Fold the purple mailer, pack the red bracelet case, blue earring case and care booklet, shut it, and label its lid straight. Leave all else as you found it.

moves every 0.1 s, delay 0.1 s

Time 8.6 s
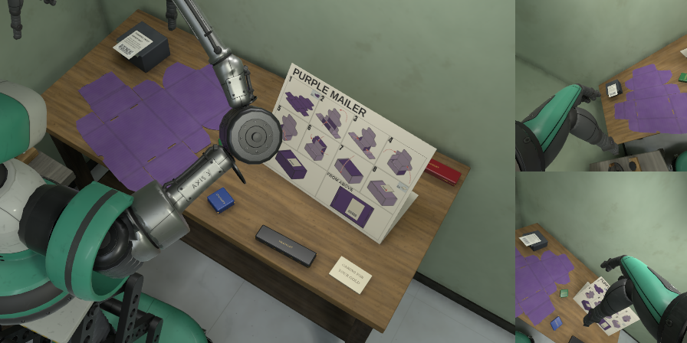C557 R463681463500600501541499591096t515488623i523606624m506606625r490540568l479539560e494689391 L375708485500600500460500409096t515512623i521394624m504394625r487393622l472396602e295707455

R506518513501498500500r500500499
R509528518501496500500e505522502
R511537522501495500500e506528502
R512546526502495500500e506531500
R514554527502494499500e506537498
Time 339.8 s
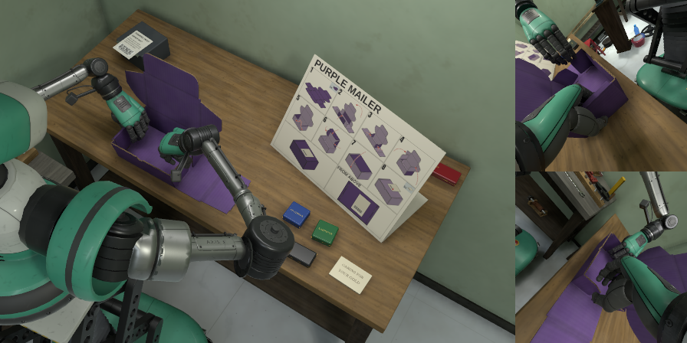C557 R446803455510598515412502548024t515528624i521568626m504567625r487567622l472569609e500744364 L405821488500600500427500568004t515460623i521440624m504442623r488445621l473442609e334759449

R501489501499516504500t500498500i500501500m500501500r500502500l500501500
R501494501499518504500t500495500i500505500m500505500r500505500l500505500
R501496501499519504500t500497500i500503500m500503500r500502500l500503500
R502496502499518504500t500495500i500505500m500505500r500505500l500505500
R502496502499518504500t500497500i500502500m500502500r500502500l500502500
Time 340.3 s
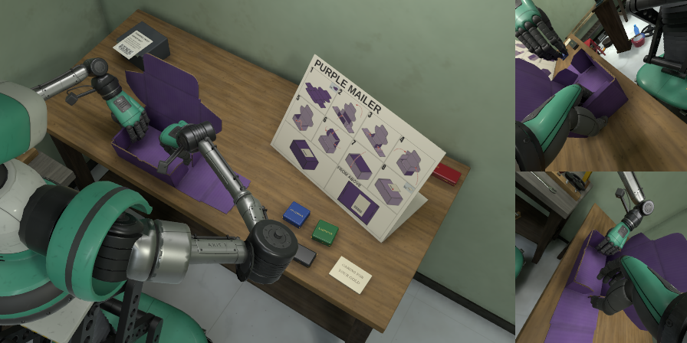C557 R447797455508599511429498571036t515521624i521573625m504573625r487573622l473575609e502743361 L405821488500600500427500568004t515460623i521440624m504442623r488445621l473442609e334759449

R502497502499518503500t500495500i500504500m500504500r500504500l500504500
R502498502499519503500t500497500i500502500m500502500r500502500l500502500
R502498502499519503500t500496500i500504500m500504500r500504500l500504500
R501498502499518503500l500502500
R501499502500518503500t500496500i500504500m500504500r500504500l500504500
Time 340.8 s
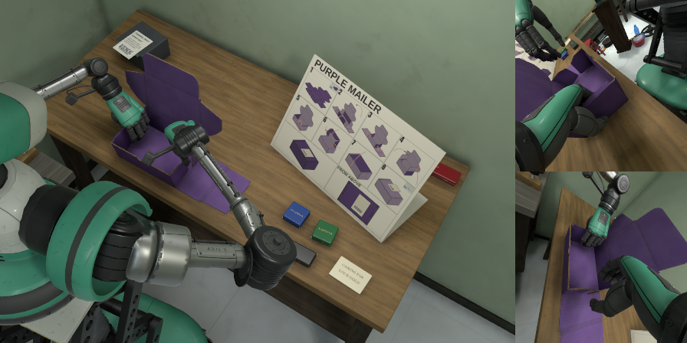C557 R448795456504600507457496590047t515516624i521577625m504578625r487578622l472580610e501745359 L405821488500600500427500568004t515460623i521440624m504442623r488445621l473442609e334759449

R502500502500519502500t500498500i500502500m500502500r500502500l500502500e496506501
R501500502499519502500t501496500i500504500m500504500r500504500l500504500
R501500503499519502500t501498500i500502500m500502500r500502500l500502500
R501502503499518501500t500495500i500504500m500504500r500504500l500503500
R502502503499518501500t500498500i500502500m500502500r500502500
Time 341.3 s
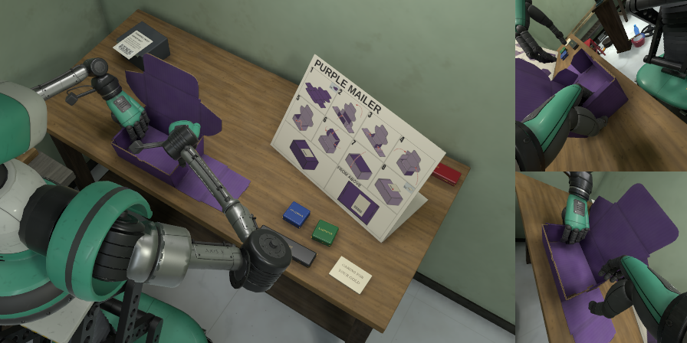C557 R448795457500600505491495599057t515511624i521583625m504583625r487583622l472586610e498749359 L405821488500600500426500568004t515460623i521440624m504442623r488445621l473442609e334759449

R501502504499519500500t500495500i500505500m500505500r500505500l500504499
R501503503499519500500t500498500i500502500m500502500r500502500l500502500
R501504503499519500500t500495500i500505500m500504500r500505500l500504499
R502504504499518500500t500498500i500502500m500502500r500502500l500501500
R501503504499518500500t500495500i500504500m500505500r500504500l500504499
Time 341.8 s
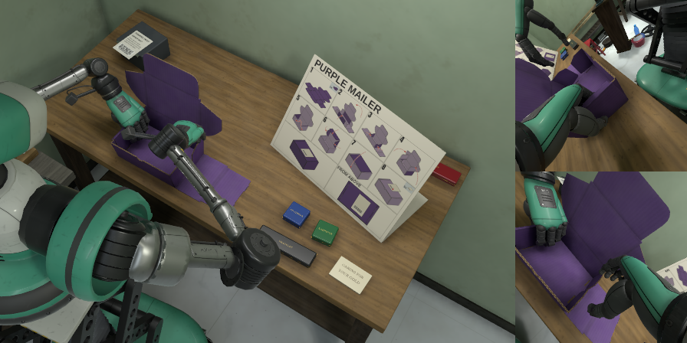C557 R449797459500600503526497597066t515506624i521588625m504588625r487588622l472590609e493756364 L405821488500600500427500568004t515460623i521440624m504442623r488445621l473442609e334759449

R501503504499519499500t500498500i500502500m500502500r500502500l500502499
R501504504499519499500t500495500i500504500m500504500r500505500l500504498
R501504503499517500500i500503500e488506513
R500502502500510500500
R500500501500504499500
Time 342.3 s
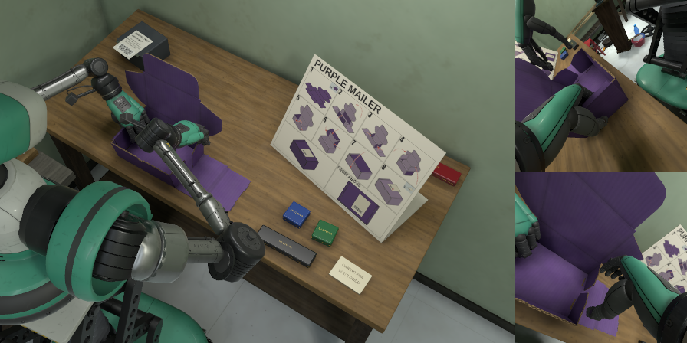C557 R450799461500600501557499582078t515500624i521593626m504593625r487594622l473592608e485761370 L405821488500600500427500568004t515460623i521440624m504442623r488445621l473442609e334759449

hold
hold
R501504501500501500500t500499500i500501500m500502500l499504498
R501507501501503500500
R501509501501503500500i500501500
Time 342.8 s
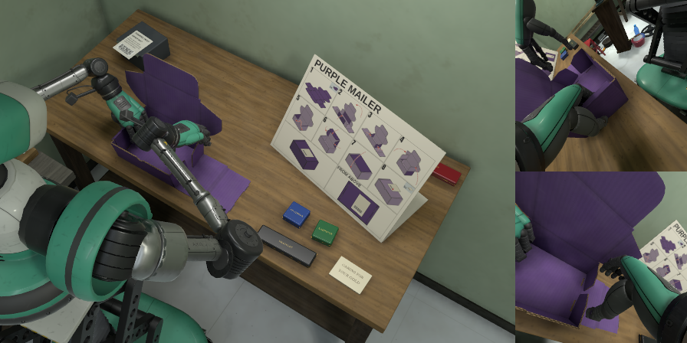C557 R450800461501600501560499580080t515499624i521594626m503594625r487595622l473592608e484761371 L405821488500600500426500568004t515460623i521440624m504442623r488445621l473442609e334759449

R500508501
R500508500
R500507500501500499500
R500504500
hold
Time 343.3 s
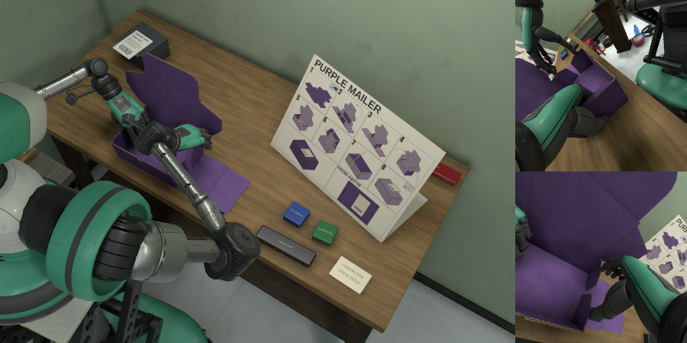C557 R450803462501600502562497578083t515497624i521595626m503595625r487595622l473592608e483763370 L405821488500600500427500568004t515460623i521440624m504442623r488445621l473442609e334759449

R500504499
Rt501502501
hold
Rt502502501
R500503499
R501501499499500500500
R501498499499499500500t502502500
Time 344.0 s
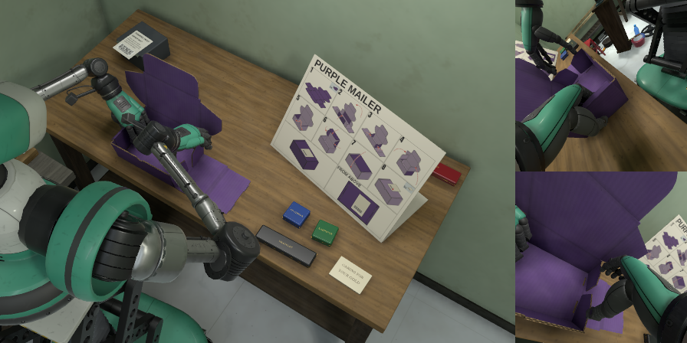C557 R450803462501600502562498578082t515498625i521595626m503595625r487595622l473592608e483763371 L405821488500600500426500568004t515460623i521440624m504442623r488445621l473442609e334759449

R501498500500498500500
R501500500501498500500
R501503499t499499500
R500505499500499500500
Rt499498500
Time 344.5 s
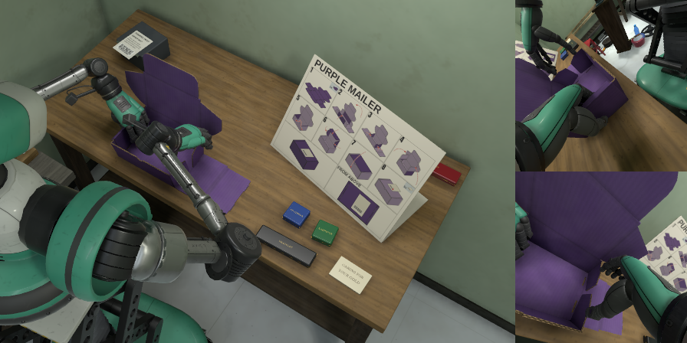C557 R451803462500600501560499580081t516500625i521595626m503595625r487595622l473593608e484762370 L405821488500600500426500568004t515460623i521440624m504442623r488445621l473442609e334759449

R500505499
R500505499500500499500
hold
Rt500499499
hold
Lt502479491i500517493m501509495r500502499
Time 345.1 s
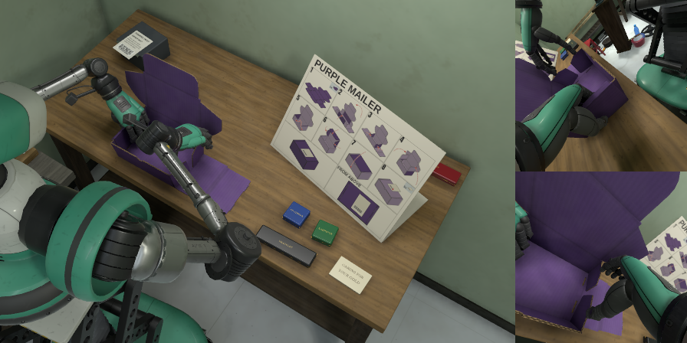C557 R451803462500600501560499580082t515499624i521595626m503595625r487595622l473593608e484762370 L405821488500600500427500568004t515460623i521440624m504442623r488445621l473442609e334759449

Ri500501500 L500500499t503472486i499520491m501510494r500503498
Lt503475488i499517493
L501499498t501482493i499513495m500508496r500502499
Lt501488496i500509497m500506497r500501500
L502499498t500496499i499503499m500502499r501500500
